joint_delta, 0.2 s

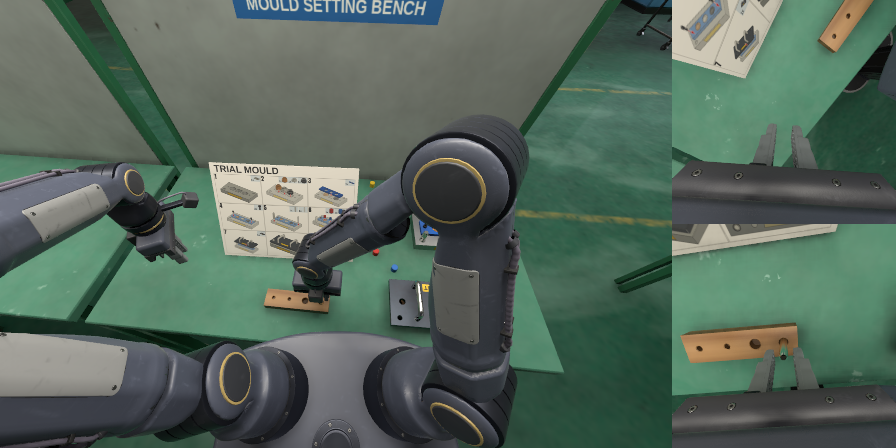R joints -47 44 1 120 -26 33 78, 274 43 81, 0 0 -100, -10 -100 0, 23. L joints 12 -1 -7 115 -22 61 -77, 324 360 221, 0 0 -100, -92 -38 0, 18. Torso joints 577. Base. Head 0 54. Camera 44 2 730, 58 0 -81, 0 -100 0

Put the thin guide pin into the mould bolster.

R503529495502478469519500 B500500500 E499499
